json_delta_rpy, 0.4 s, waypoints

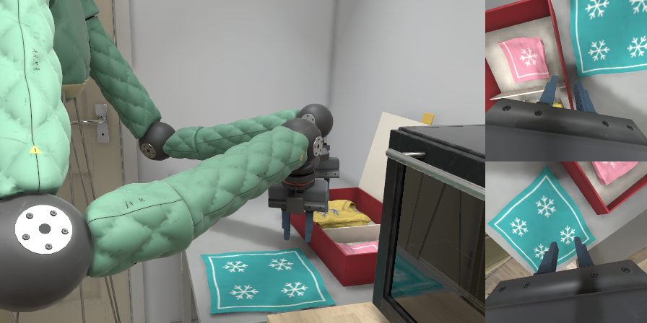R 564 -323 128, 12 16 -98, 85 -53 2, 32. L 681 -182 123, -2 -21 -98, -87 49 -9, 33. Base. Camera 198 -1071 506, 30 92 -26, 95 -31 1

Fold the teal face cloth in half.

{"right": {"position": {"x": -61.9, "y": 19.4, "z": -4.8}, "rotation": {"roll": -1.6, "pitch": 2.1, "yaw": -17.4}}, "left": {"position": {"x": -13.3, "y": -9.4, "z": -1.4}, "rotation": {"roll": 3.5, "pitch": -2.0, "yaw": -16.8}, "grip": 0.29}}
